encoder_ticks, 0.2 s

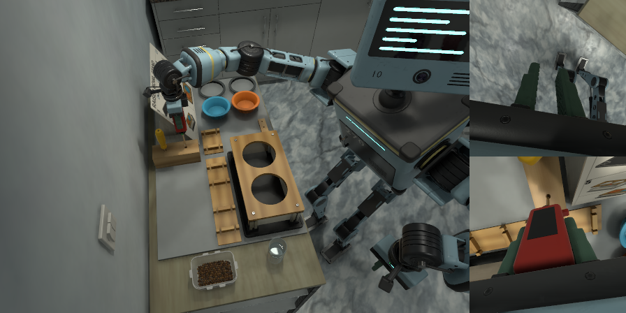R joints 133 39 -98 45 -82 100 -153, 637 -432 1060, 0 2 -100, -35 -94 -2, 42. L joints 153 68 -109 119 109 -96 50, 411 335 1052, 0 0 -100, 0 -100 0, 22. Torso joints 403. Base. Camera 834 319 1858, -29 -51 -81, -86 52 -2
3562,2487,936,2557,1116,3189,305,42,3790,2820,805,3401,3283,953,2617,22,403,0,0,2048

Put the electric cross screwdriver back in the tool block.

3552,2494,936,2569,1114,3179,310,32,3790,2821,805,3401,3283,953,2617,22,403,0,0,2048
